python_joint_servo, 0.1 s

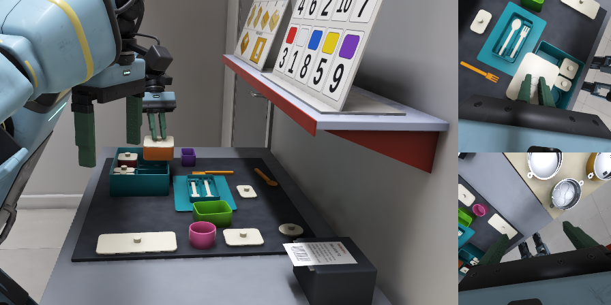R joints 157 73 -86 126 127 -115 89, 311 -332 1140, -1 0 -100, -45 -90 1, 110. L joints 103 81 -63 134 109 -72 -24, 378 252 993, 12 -49 -86, -97 -25 1, 15. Torso joints 392. Base. Camera 375 -954 1330, 16 94 -30, 99 -15 5
right.servo_j([2.743, 1.270, -1.506, 2.206, 2.210, -2.004, 1.550])
right.gripper.move(0.110)
left.servo_j([1.794, 1.412, -1.101, 2.333, 1.896, -1.263, -0.412])
left.gripper.move(0.015)
torso.move(0.392)
base.move(0.000, 0.000, 0.000)

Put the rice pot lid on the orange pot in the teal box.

left.servo_j([1.786, 1.425, -1.095, 2.405, 1.888, -1.237, -0.356])
left.gripper.move(0.000)
